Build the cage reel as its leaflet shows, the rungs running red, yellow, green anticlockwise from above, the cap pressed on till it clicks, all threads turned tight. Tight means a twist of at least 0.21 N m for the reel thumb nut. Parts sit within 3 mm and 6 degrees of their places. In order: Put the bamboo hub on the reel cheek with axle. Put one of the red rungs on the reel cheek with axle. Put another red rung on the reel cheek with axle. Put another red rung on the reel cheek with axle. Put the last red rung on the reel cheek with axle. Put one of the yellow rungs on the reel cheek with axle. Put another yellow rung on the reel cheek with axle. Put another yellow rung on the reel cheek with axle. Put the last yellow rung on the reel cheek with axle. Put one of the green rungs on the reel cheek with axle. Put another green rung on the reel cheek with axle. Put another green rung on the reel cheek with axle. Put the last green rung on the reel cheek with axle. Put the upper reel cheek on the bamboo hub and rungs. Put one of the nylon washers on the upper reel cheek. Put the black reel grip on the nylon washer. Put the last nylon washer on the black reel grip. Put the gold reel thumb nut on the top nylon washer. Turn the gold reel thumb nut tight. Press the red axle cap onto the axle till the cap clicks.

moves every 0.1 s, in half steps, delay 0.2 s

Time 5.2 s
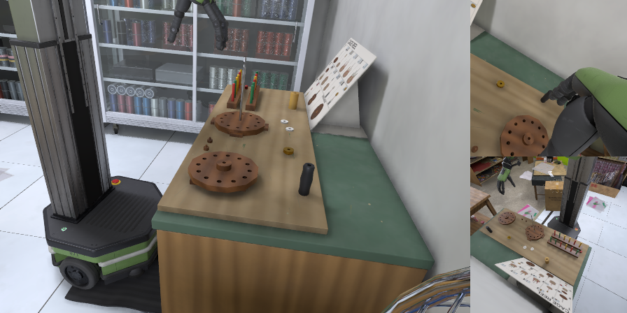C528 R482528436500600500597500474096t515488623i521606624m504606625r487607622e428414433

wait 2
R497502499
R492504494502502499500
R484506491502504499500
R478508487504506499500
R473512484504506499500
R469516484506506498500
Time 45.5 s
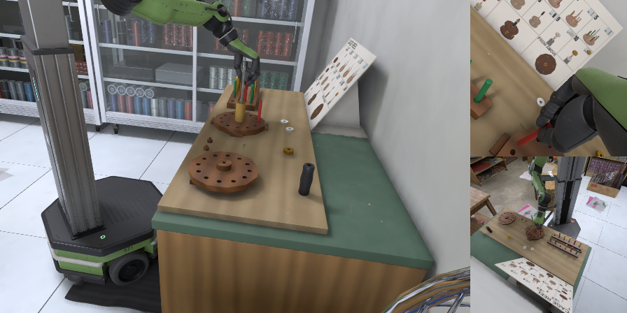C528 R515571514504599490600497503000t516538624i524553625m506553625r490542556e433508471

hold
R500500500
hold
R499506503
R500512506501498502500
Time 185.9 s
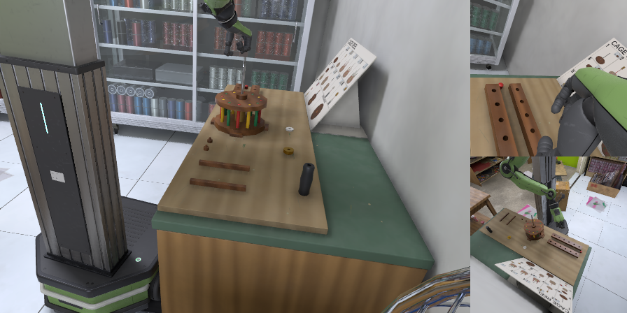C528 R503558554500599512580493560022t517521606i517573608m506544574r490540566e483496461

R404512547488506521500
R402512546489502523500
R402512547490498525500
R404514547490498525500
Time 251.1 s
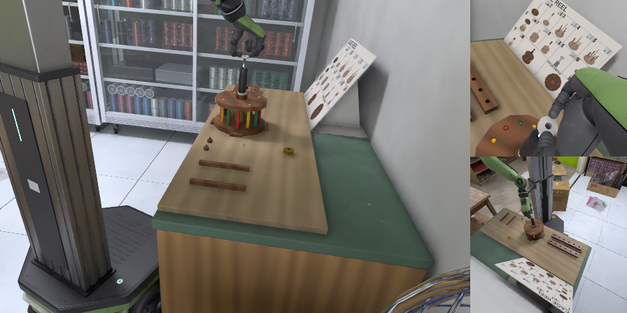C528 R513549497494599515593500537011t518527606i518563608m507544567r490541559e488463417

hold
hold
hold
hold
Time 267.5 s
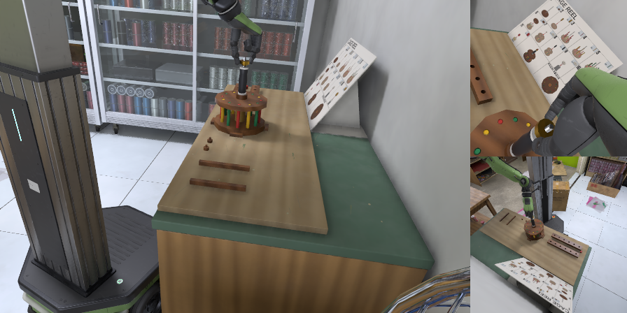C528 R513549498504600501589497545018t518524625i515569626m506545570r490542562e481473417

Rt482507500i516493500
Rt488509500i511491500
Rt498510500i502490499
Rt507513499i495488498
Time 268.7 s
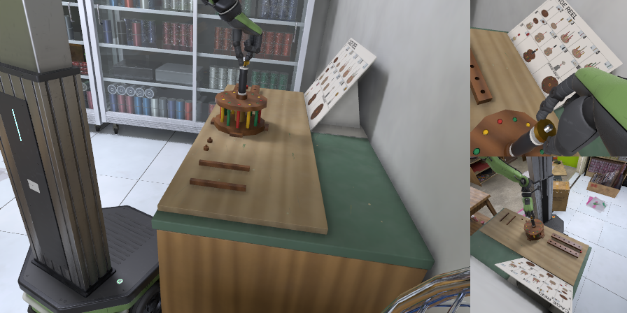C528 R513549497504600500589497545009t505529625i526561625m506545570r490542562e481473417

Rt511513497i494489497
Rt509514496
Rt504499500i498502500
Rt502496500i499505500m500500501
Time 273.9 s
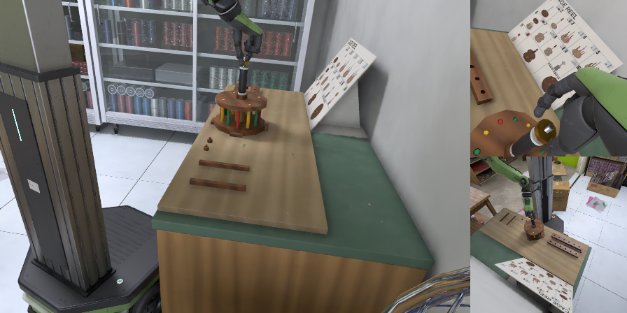C528 R513550498504600500589497545006t498531624i532561625m506545570r490542562e481474417

Rt512508499
Rt512508499i494493497
Rt512509498i493493496
Rt513510497i493493496
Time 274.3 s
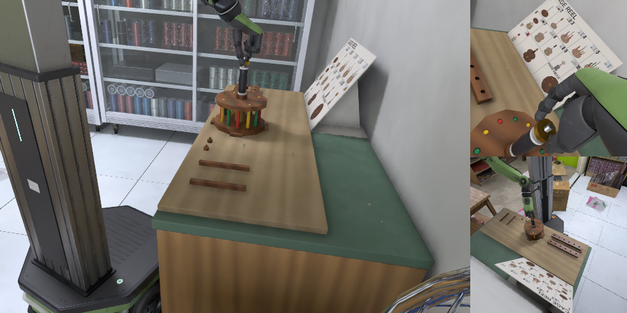C528 R513549497504600500589497545006t502531625i529559625m506545570r490542562e481473417

Rt513511496i493492496
Rt513512496i493491496
Rt512513496
Rt510514497i497489497
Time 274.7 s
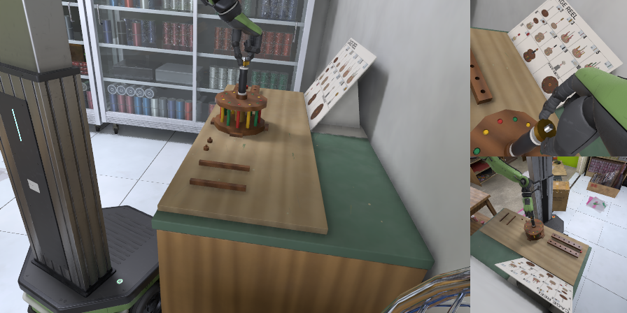C528 R513550497504600500589497545012t509527624i521564625m506545570r490542562e481474417

Rt505500500i498502501
Rt503497500i499505501
Rt502496500i499505500
Rt496497499i503504499
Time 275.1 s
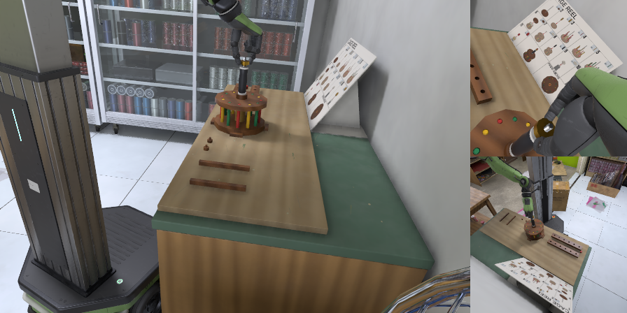C528 R513550497504600501589497545015t516525625i515566626m506544570r490542562e481473417

Rt488500499i510500499
Rt483505500i516495500
Rt484508500i515492500
Rt492509500i507491500
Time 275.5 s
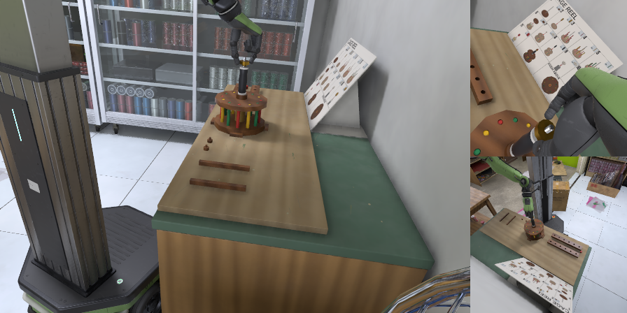C528 R513550498504600501589497545019t510522624i521569625m506545570r490542562e481474418

Rt502511499i499490498
Rt509513499i493487497
Rt512510500
Ri494492498
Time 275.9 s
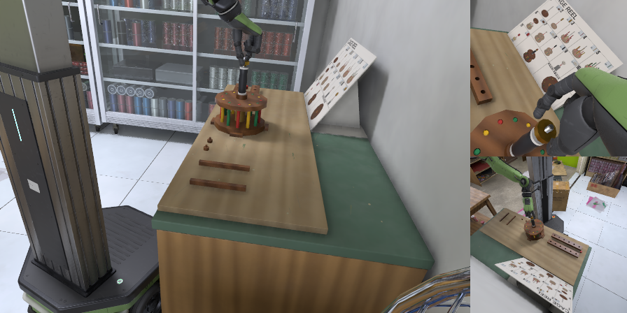C528 R513550497504600500589497545005t499531624i531558624m506545570r490542562e481474417

Rt511508499i494493497
Rt512509498i493493497
Rt513510497i493493496
Rt514511497i493492496
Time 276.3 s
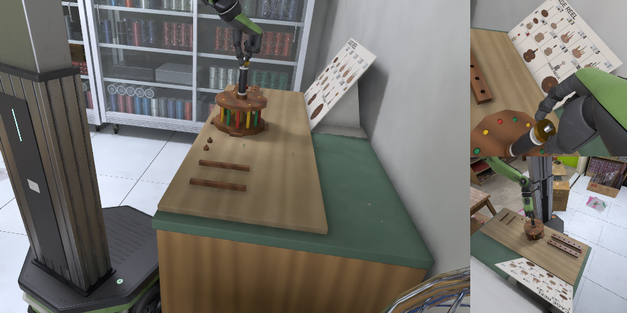C528 R513549497504600501589497545007t502530625i528559625m506545570r490542562e481473417

Rt513512496i493491496
Rt512513496i494490496
Rt510514496i496489497
Rt505500500i497501500
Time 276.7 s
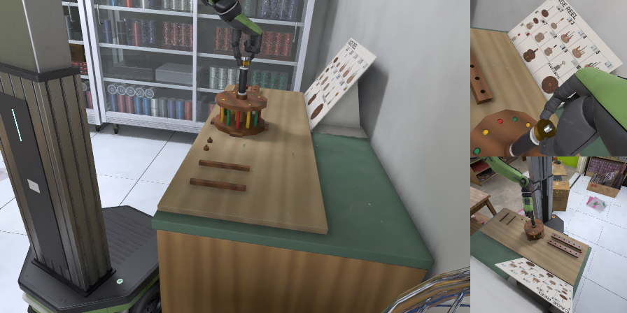C528 R513550497504600500589497545013t511526625i519564625m506545570r490542562e481473417

Rt503498499i499503500
Rt502496500i499505500
Rt499497500i501504500
Rt491499500i507502500
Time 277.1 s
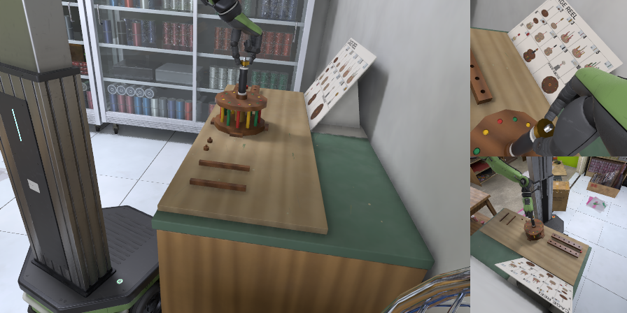C528 R513550498504600501589496545016t517524624i515567625m506545570r490542562e481473418

Rt484503500i514497500
Rt482507500i516493500
Rt489509500i511492500
Rt499511500i503491499
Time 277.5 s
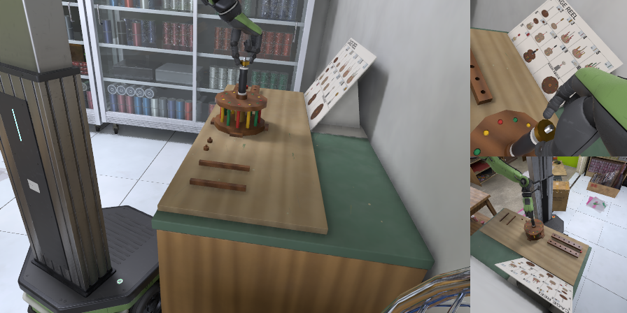C528 R513549498504600501589496545018t506523624i525568625m506545570r490542562e481474418

Rt507513499i495488497
Rt510513498i492487496
Rt511509499i494492497
Rt512508499
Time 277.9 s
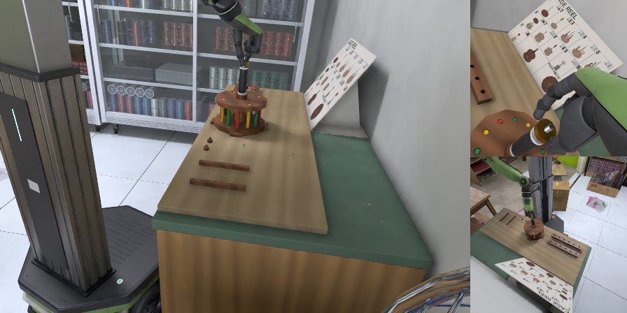C528 R513550497504600500589497545004t500532625i530558625m506545570r490542562e481473417

Rt512508499i494493497
Rt513509498i493493497
Rt513510497i492493496
Rt514511496i493492496
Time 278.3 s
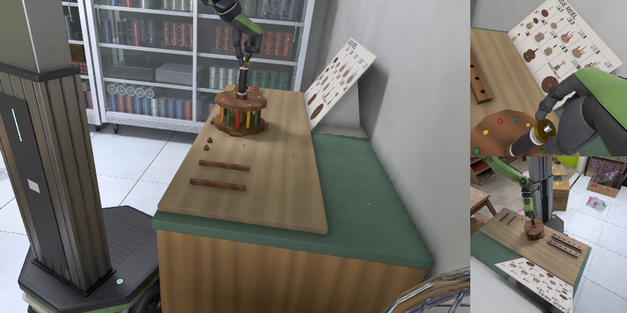C528 R513550497504600501589497545008t503529625i527560625m506545570r490542562e481473417

Rt513512496i494490496
Rt511514496i495489497
Rt509514496
Rt504500500i498502501
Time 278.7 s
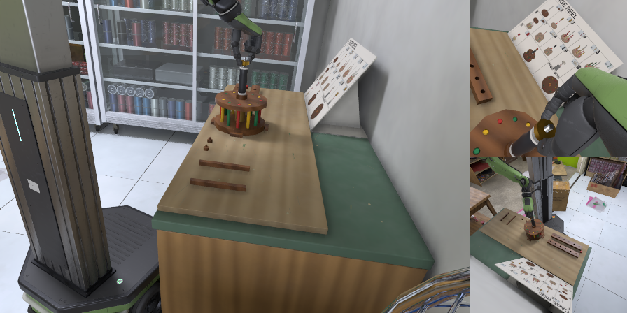C528 R513550497504600500589497545013t513526624i518564625m506545570r490542562e481474417

Rt502496500i499505500
R498500501t500496500i499505500
Rt495498500i505504500
Rt487501500i512500500
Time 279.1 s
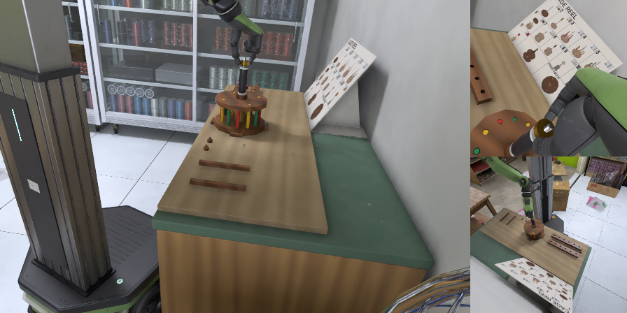C528 R513549498504600501589496545017t518523624i515567626m506545570r490542562e481473418

Rt482506500i516494500
Rt484508500i514492500
Rt494510499i506491499
Rt504512499i497489498
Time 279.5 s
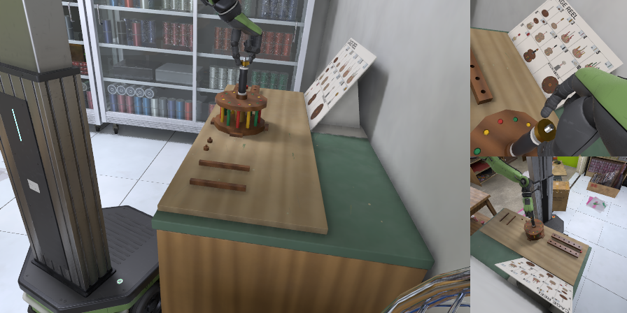C528 R513550497504600500589497545015t502525625i529567626m506545570r490542562e481474417

Rt510513498i492487496
Rt512508500
Ri495492497
Rt512507499i495492497
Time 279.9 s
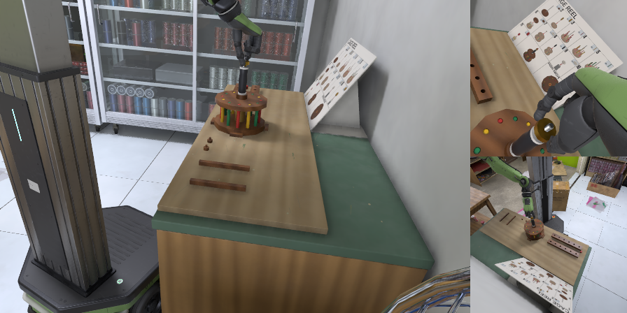C528 R513550497503600500589497545003t500533624i530559625m506545570r490542562e481474417

Rt512508498i493492497
Rt513509497i492492496
Rt513510497i492492496
Rt513511497i493490496
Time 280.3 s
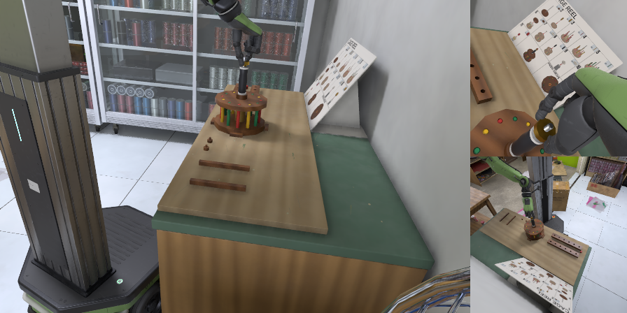C528 R513550497504600500589497545007t503530624i528560625m506545570r490542562e481473417

Rt512513496i494489496
Rt510513496
Rt505500500i498501500
Rt503497500i500504500
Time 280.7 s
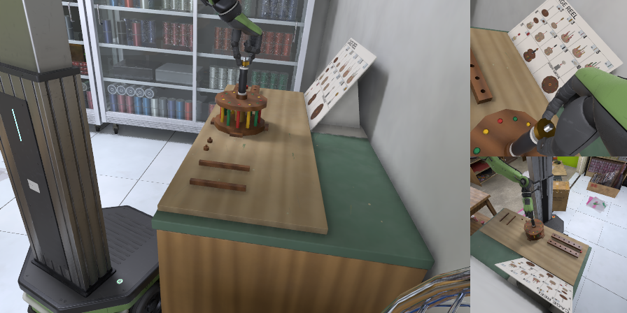C528 R513550497504600500589497545013t514526625i516565625m506545570r490542562e481473417

Rt502496500i499505500
Rt498497500i502504500
Rt490499500i509501500
Rt483504500i515496500
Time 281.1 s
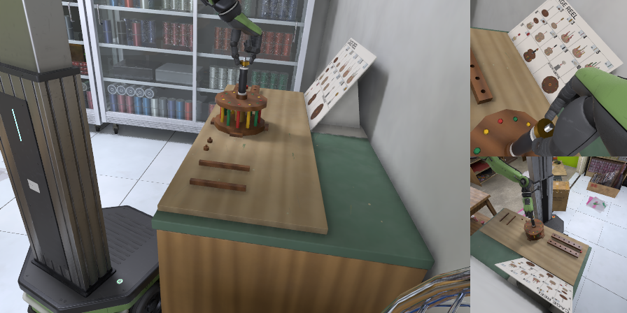C528 R513550497504600500589497545018t518523624i515569625m506545570r490542562e481473417

Rt483508500i516492500
Rt490509500i509491500
Rt500511499i500490498
Rt508513499i494488497
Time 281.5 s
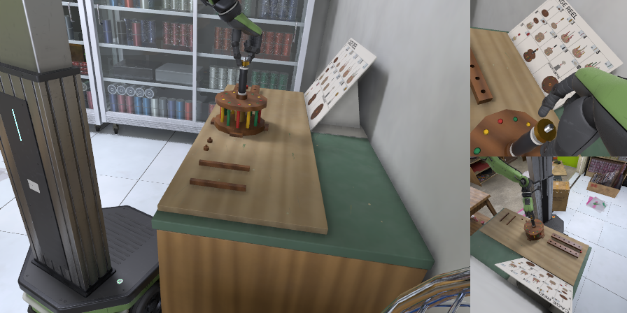C528 R513550497504600500589497545013t500527625i532565626m506545570r490542562e481474417

Rt510513498i492488496
R501500502t511508500i494492498
Rt512507499
Rt513508498i494493497
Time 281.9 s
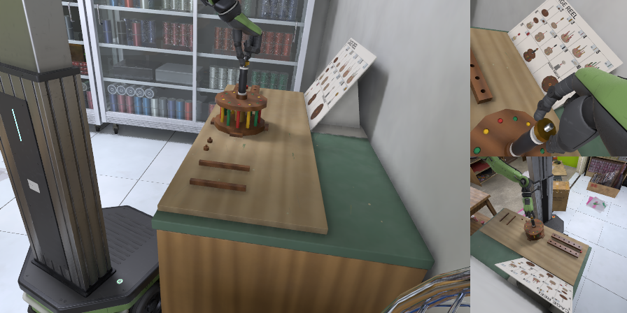C528 R513550497503600500589497545004t500533624i530558625m506545570r490542562e481474417

Rt513509497i493493496
Rt513510497i492492496
Rt513511497i493491497
Rt512513497i494490497
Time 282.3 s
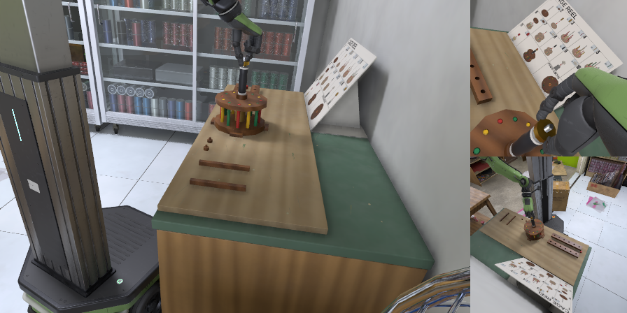C528 R513550497504600500589497545010t506528624i525562625m506545570r490542562e481474417

Rt511514496
Ri498488496
Rt504499499i498503500
Rt502496500i498506500
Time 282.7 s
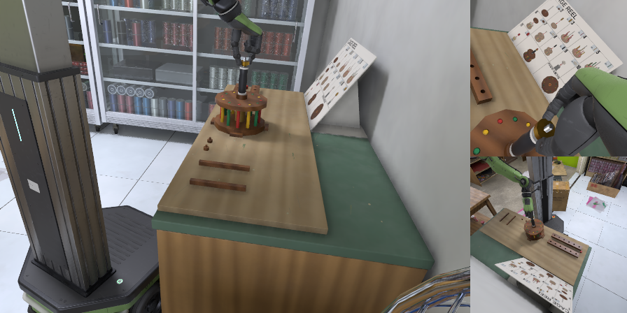C528 R513550497504600500589497545013t515526625i517565626m506545570r490542562e481474417

Rt500496500i499506500
Rt494498500i506503500
Rt486502500i513498500
Rt483507500i517493500
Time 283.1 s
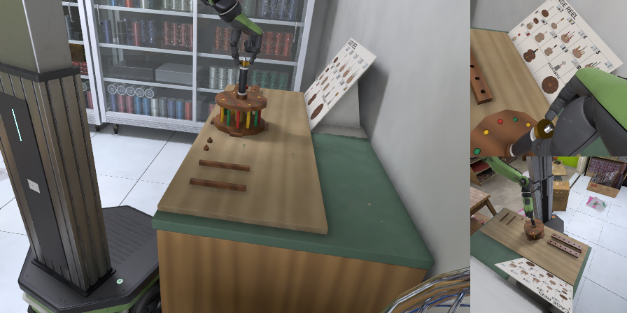C528 R513550498504600501589497545020t517522625i515570625m506545570r490542562e481474418

Rt486509500i512492500
Rt496510500i504491499
Rt505512499i496489498
Rt510513498i492487496
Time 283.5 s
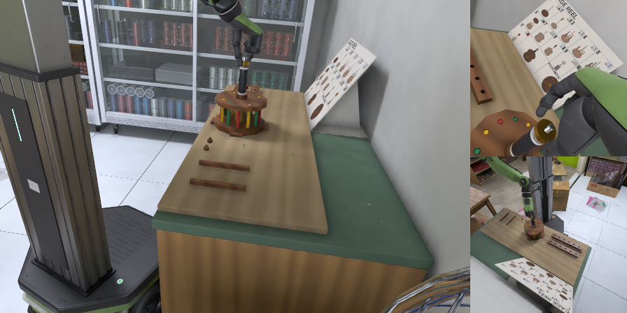C528 R513550498504600501589497545010t498528625i533563626m506545570r490542562e481474418

Rt512509499i494491497
Ri495492497
Rt512508499i494493497
Rt512509498i493493497
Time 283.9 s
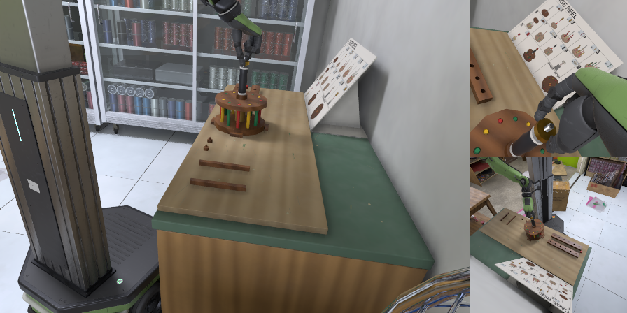C528 R513550497504600500589497545005t501531624i529559625m506545570r490542562e481474417

Rt513510497i492493496
Rt514511496i493492496
Rt513512496i494490496
Rt512513496i495489496
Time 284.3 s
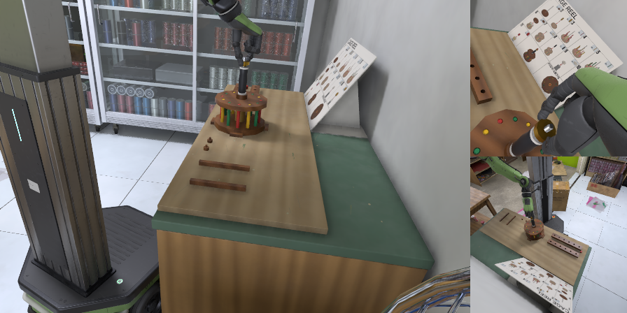C528 R513550497504600500589497545011t507528625i523563625m506545570r490542562e481474417

Ri497489497
Rt504500500i497502501
Rt503497500i499505501
Rt502496500i499505500
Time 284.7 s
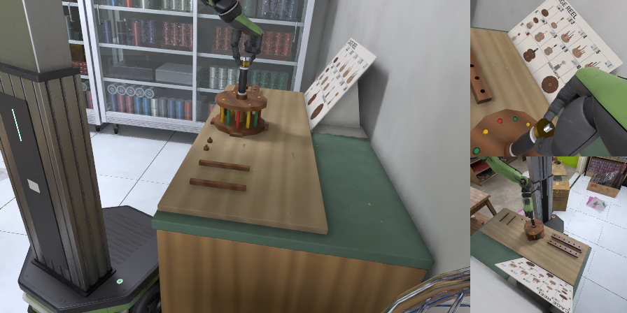C528 R513550497504600500589497545014t516526624i515565625m506545570r490542562e481474417

Rt496497499i503504499
Rt488500500i510500500
Rt483505500i516495500
Rt484508500i515492500
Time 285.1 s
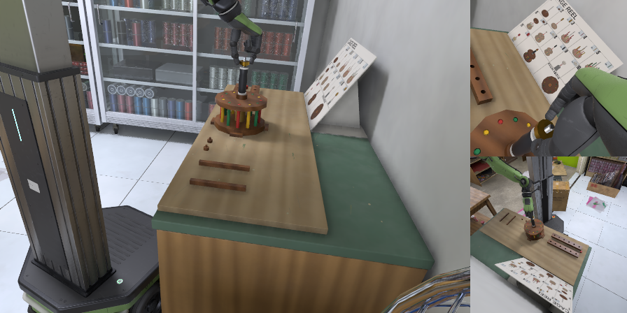C528 R513550498504600501589497545020t515522624i516570625m506545570r490542562e481474418

Rt492510500i508491499
Rt502511499i499490498
Rt509513499i493488497
Rt512509499i493490497
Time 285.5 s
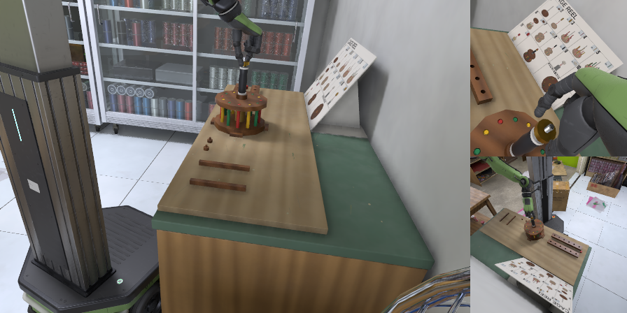C528 R513550498504600500589497545008t498530624i533561625m506545570r490542562e481474418

hold
Rt511508499i494492497
Rt512509499i494493497
Rt513509498i493493497
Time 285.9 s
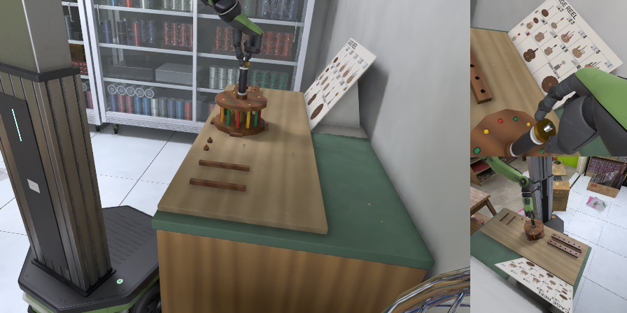C528 R513550497504600500589497545006t502531624i529559625m506545570r490542562e481474417

Rt514510497i493492496
Rt513511496i492491496
Rt512513496i493490496
Rt511514496
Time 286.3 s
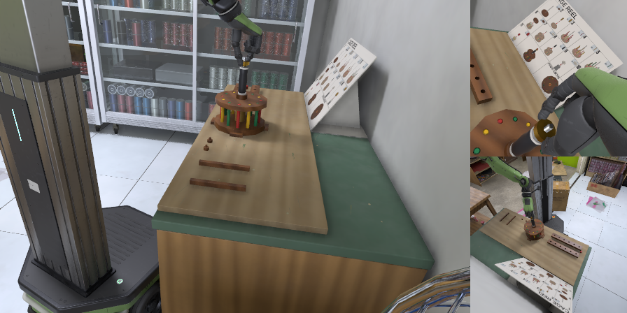C528 R513550497504600500589497545012t508527625i523563625m506545570r490542562e481474417

R498500501t505501499i497501500
Rt503498500i499504501
Rt502496500i499505500
Rt499497500i501504500
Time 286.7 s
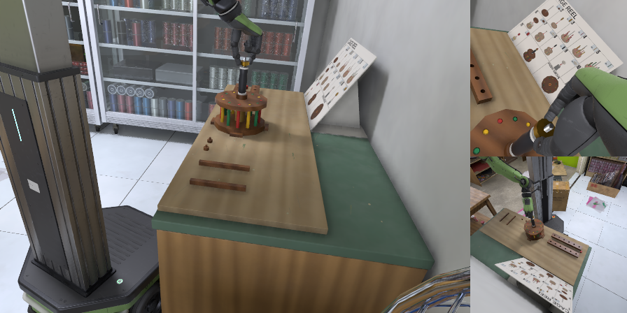C528 R513550497504600500589497545015t516525624i515566625m506545570r490542562e481474417

Rt491499500i507502500
Rt484503500i514497500
Rt482507500i516493500
Rt489509500i511492500
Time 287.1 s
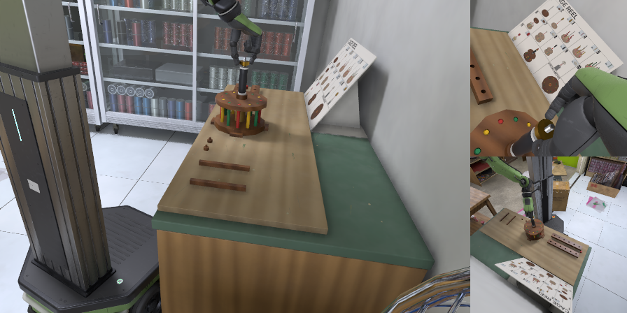C528 R513550498504600500589497545020t512522624i519570626m506545570r490542562e481474418

Rt498510500i502490499
Rt507512499i495488497
Rt510513498i492487496
Rt512509499i495492497
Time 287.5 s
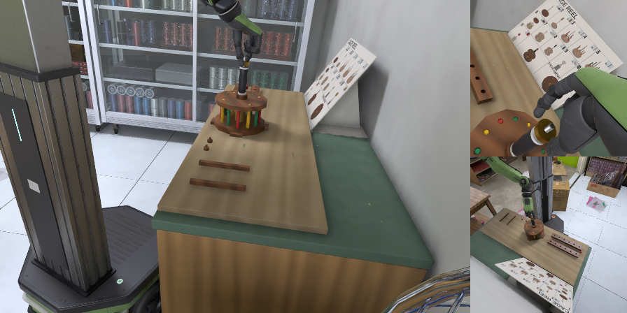C528 R513550498504600500589497545007t498530625i532561626m506545570r490542562e481474418

Rt512508499i495492497
Rt512508499i494493497
Rt513509498i493493497
Rt513510497i492493496
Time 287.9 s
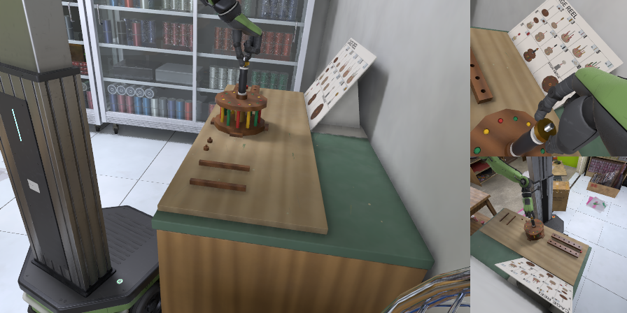C528 R513550497504600500589497545006t502531625i529559625m506545570r490542562e481474417

Rt513511496i492492496
Rt513512496i493490496
Rt511513496i495489496
Rt509514496i498488497
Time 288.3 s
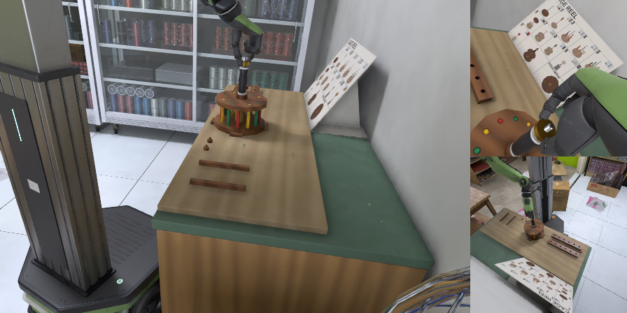C528 R513550497503600500589497545012t510527624i520564625m506545570r490542562e481474417

Rt504499500i498502501
Rt503496500i499505500
Rt501496500i499505500
Rt494497500i504503500
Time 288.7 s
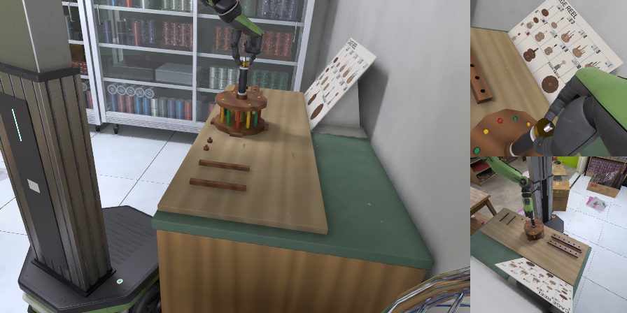C528 R513550497504600500589497545015t517525624i515566626m506544570r490542562e481474417

Rt487501500i512499500
Rt482506500i516494500
Rt485508500i514493500
Rt494510500i506491499
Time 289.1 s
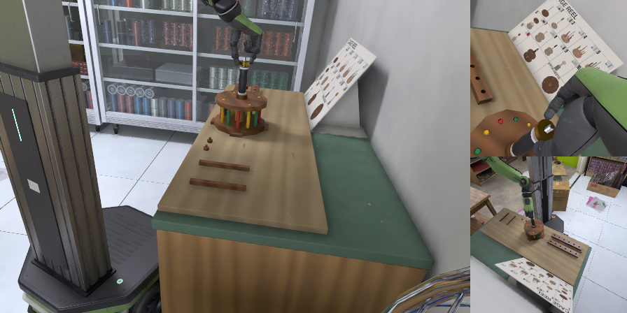C528 R513550498504600500589497545019t509522625i523569626m506545570r490542562e481474418

Rt504512499i497489498
Rt510513499i493487497
Rt512509499i494491497
Ri494492497
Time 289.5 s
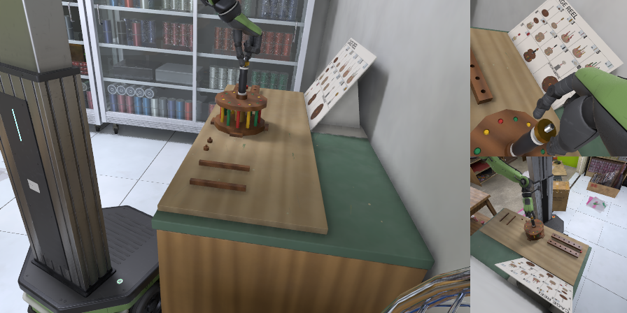C528 R513550497503600500589497545004t499532625i531558625m506545570r490542562e481474417

R501500502t512508499i494493497
Rt512509498i493493497
Rt513510497i493493496
Rt513510497i492492496
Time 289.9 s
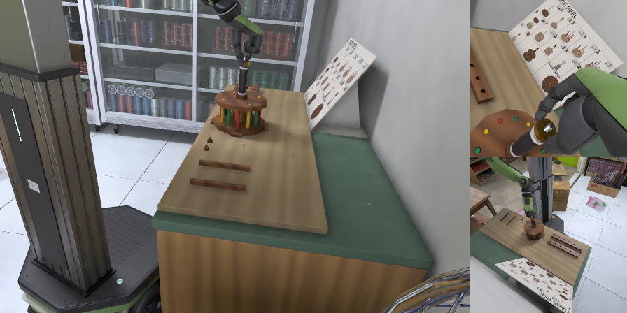C528 R513550497504600500589497545007t503529625i528560625m506545570r490542562e481474417

Rt513512496i493491496
Rt511513496i494490496
Rt510514496i497489497
Rt504500499i497501500
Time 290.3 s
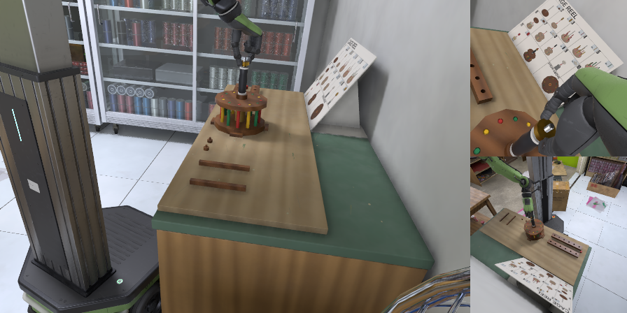C528 R513550497504600500589497545013t512526625i519564625m506545570r490542562e481474417

Rt503497500i499504501
Rt502496500i499505500
Rt498497500i502504500
Rt490500500i509501500
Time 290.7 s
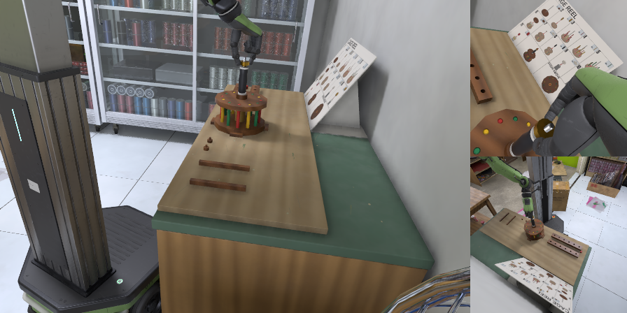C528 R513550498504600501589497545017t517524624i515567626m506545570r490542562e481474418

Rt483504500i515496500
Rt483508500i516493500
Rt490509500i509492499
Rt500511499i500490498
